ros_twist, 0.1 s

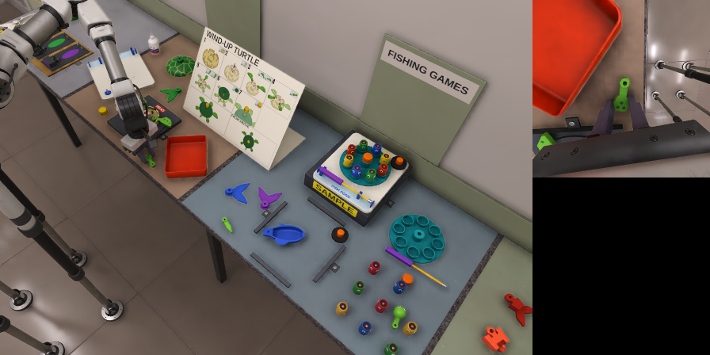R 512 -189 13, 0 0 -100, -97 -23 -1, 25. Base. Camera 221 -1048 1036, 41 42 -81, 73 -68 1

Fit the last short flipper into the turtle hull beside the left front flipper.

twist: {linear: {x: 0.000, y: 0.000, z: 0.045}, angular: {x: 0.00, y: 0.00, z: 0.00}}
gripper: {position: 0.016}
cmd_vel: {linear: {x: 0.000, y: 0.000}, angular: {z: 0.00}}
